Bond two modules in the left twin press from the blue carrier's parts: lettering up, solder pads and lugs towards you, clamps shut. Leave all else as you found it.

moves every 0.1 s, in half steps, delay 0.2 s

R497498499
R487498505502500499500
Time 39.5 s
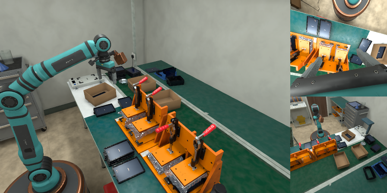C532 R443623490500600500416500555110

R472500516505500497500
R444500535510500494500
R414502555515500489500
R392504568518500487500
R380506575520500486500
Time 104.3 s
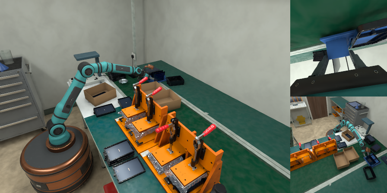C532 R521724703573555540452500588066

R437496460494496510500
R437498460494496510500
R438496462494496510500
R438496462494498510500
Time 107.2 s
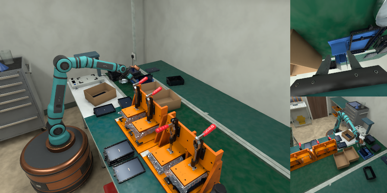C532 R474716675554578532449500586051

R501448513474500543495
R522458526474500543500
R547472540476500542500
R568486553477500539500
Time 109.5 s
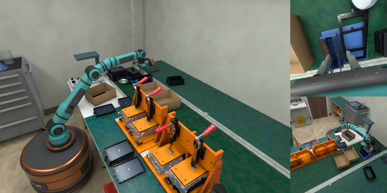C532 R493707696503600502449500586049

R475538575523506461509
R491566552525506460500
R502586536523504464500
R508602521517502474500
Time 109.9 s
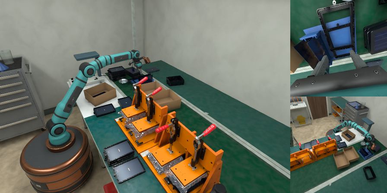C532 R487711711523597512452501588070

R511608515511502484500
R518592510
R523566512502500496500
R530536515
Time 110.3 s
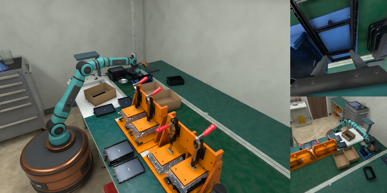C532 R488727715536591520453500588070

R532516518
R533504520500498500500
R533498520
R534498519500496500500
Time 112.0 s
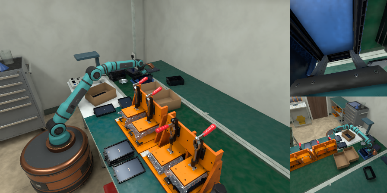C532 R505734726536591522450500586070

R461450469493500511500
R452424458489500520486
R445404449484500528500
R443396443482500532489
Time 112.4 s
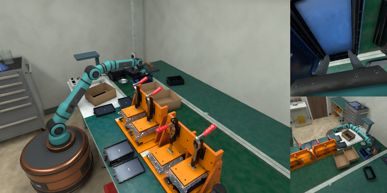C532 R502730723533592520450500586050

R445394437481500534500
R454398430481500534495
R479422417480498530500
R506452408485498525500
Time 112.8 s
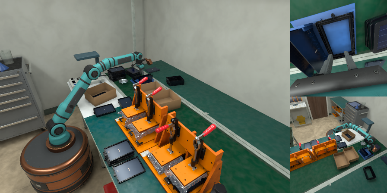C532 R493714714517598510450499587032

R526480413488500519500
R530494424492500514500
R524498446
R518498459496500505500
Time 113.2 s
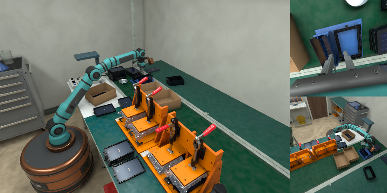C532 R493706701503600503450500586032

R511498475
R505498485
hold
hold
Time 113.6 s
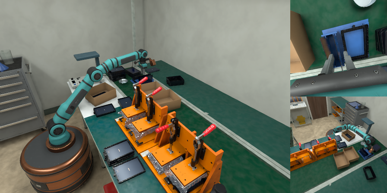C532 R496707695500600501449500586032

hold
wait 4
R499508498501500502500
R499520498
R499534498
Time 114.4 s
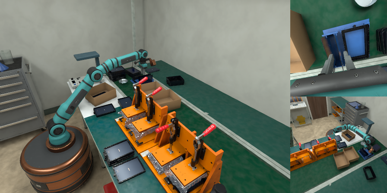C532 R497707694500600500450500586032

R498538497
R498532497
R498524497
R499514498
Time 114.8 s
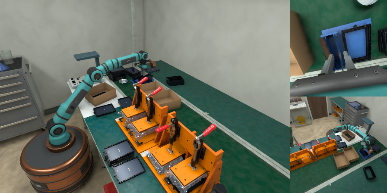C532 R497711694500600501449499586032

R499508498
hold
hold
hold
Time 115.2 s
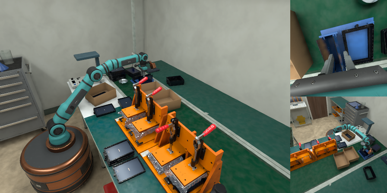C532 R497715694500600501450499586032

R499498498500500500468
hold
hold
hold
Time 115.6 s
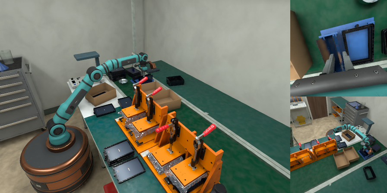C532 R496715694500600501450499586016

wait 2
R499480498
R499460498
R499424498
R499396498
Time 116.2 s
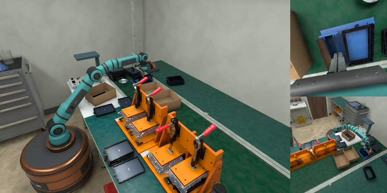C532 R497715694500600500450499586002

R497376499503500501500
R495380503506500503500
R488428514516500511500
R480486526526500517500
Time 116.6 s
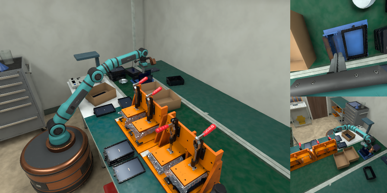C532 R497700694500600501449499586002

R473532541535500521500
R469554550543500521500
R464560561543500519500
R461560564542500517500
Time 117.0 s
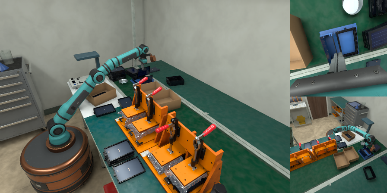C532 R494694698492599513450485585002

R464554558537498515500
R470542548530500512500
R479532535524500509500
R483520526517500506500
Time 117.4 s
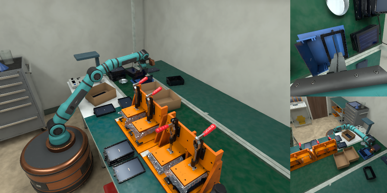C532 R489704708482592535452461579002

R489512516511500503500
hold
R497500502503500501500
hold
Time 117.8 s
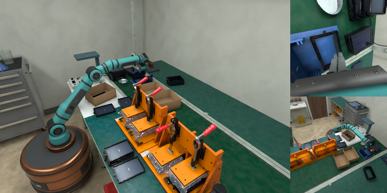C532 R486709714478587545454451574002

hold
hold
hold
R497508499
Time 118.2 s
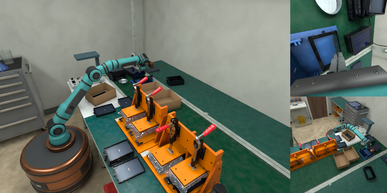C532 R486709714478586545454450573002

R496518500
R492520498
R489514497
R491506496
R494504497498500501500
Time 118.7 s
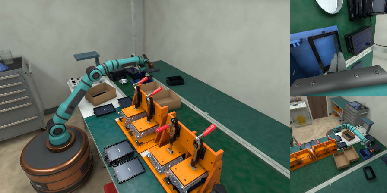C532 R485712714478586545454450573002

R498502501498500504500
R501502502496500505500
R502502503497500506500
R499500503
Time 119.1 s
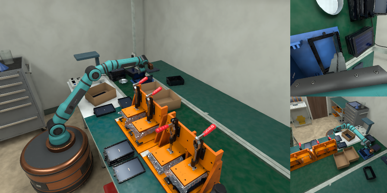C532 R484713714477586545454450573002

R499500505
R496500505498500501540
R498500504500500500540
R498498501500500500540
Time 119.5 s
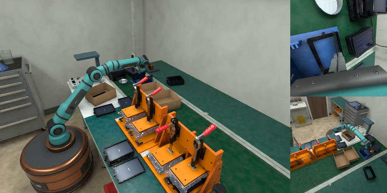C532 R484714715475586544456450574002

R499496498500500500540
R499496498500500500540
R499498498500500500540
hold
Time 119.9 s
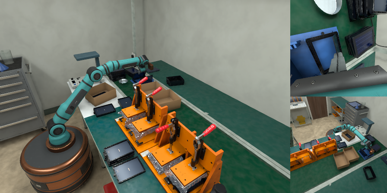C532 R484714716475587543456450574005

hold
hold
hold
R500504493496500498500
R505510488493500495500
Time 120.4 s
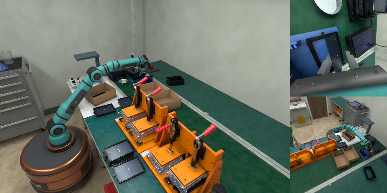C532 R484715716475587543456450574045

R509518483488500491500
R512522481485500490500
R511526480482500490500
R511526480482500490500
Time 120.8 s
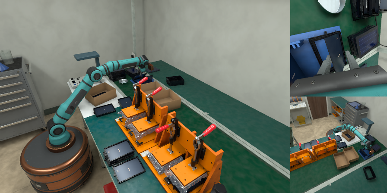C532 R485717714477589539454455577045

R511528480482500490500
R509528481482500490500
R510528482482500490500
R507526484482500490500
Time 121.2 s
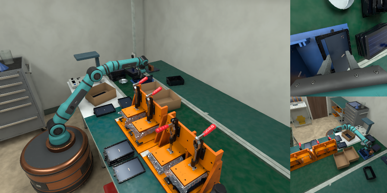C532 R487722711483594530452465581045

R506524487484500489500
R505522488485500490500
R504520491485500490500
R504518491486500492500
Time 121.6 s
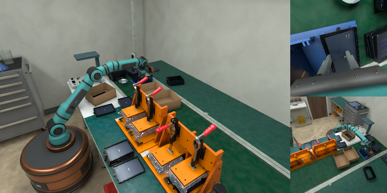C532 R489727709488597521450476584045

R500514493488500491500
R501510495489500493500
R501506495490500494500
R503502494490500494500
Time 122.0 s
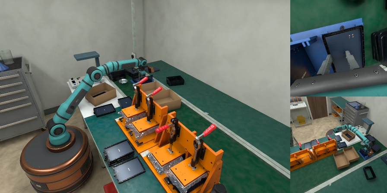C532 R490730708493599513450485585045

R502498492493500495500
R500490493491500493500
R491472496493500488500
R478458501493500481494
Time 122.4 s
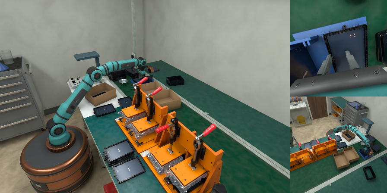C532 R490731707496600508449491586045

R461460500503502470500
R448474494513502462490
R441488486522500459500
R437494484526500457496
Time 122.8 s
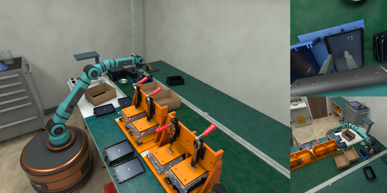C532 R486726707508600506449499586034

R437496484526500457500
R437496484524500458497
R443496485523500464500
R451496487520500470500
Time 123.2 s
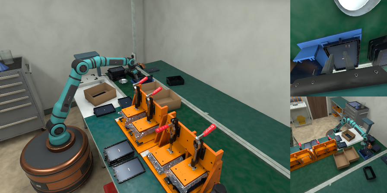C532 R476726705531593518449500586027

R464496491515500478500
R475496494510500482500
R484496496
hold
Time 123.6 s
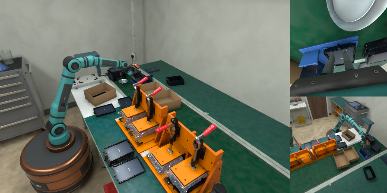C532 R469725703547584528449500586027

hold
R498496497502500499500
hold
hold
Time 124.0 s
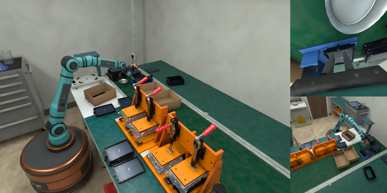C532 R467725703549582529449500586027

hold
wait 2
R500510500
R502524499500498500500
R503538501
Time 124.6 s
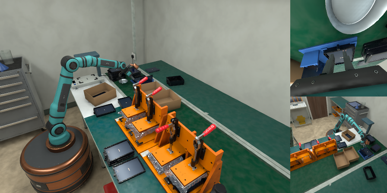C532 R467725703550582529449500586027

R505542501
R507534505
R510522506
R509510504
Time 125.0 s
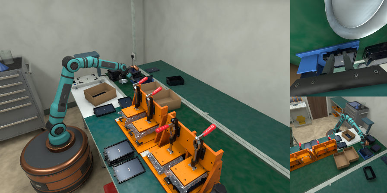C532 R468731704549582530449500586027

R505502501
R504500500498500501500
hold
hold
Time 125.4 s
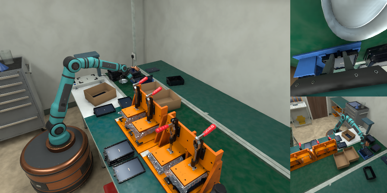C532 R469733704550582530449500586027

R500500500500500500474
hold
hold
hold
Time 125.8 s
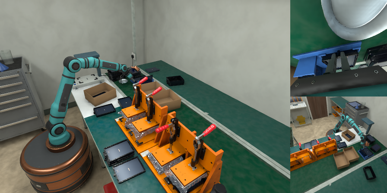C532 R469733705549582529449500586010

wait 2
R499492498
R494482497
R473460490
R448438482
R417428465
R396434450
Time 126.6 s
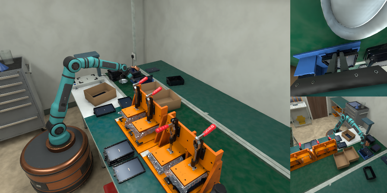C532 R468732704549582529449500586009

R391442432
R394450418
R404456403
R415460390
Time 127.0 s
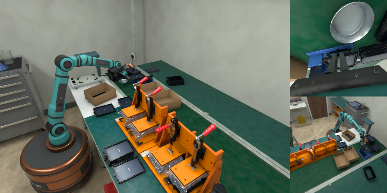C532 R453721698550582529449500586009

R423464381
R432466375
R439470371
R445472367
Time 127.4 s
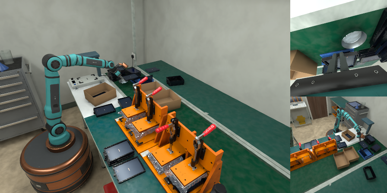C532 R438714681550582529449500586009

R451474364
R452476363
R454480362
R456482361
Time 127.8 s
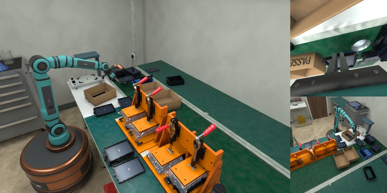C532 R429710660549582529449500586009

R460484361
R462486360
R464490359
R466492360
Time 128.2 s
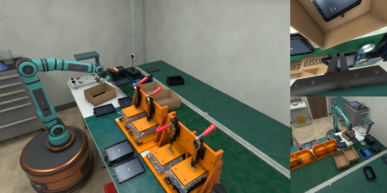C532 R421707637549582530449500586009

R468494359
R470498358
R470502358
R472506357
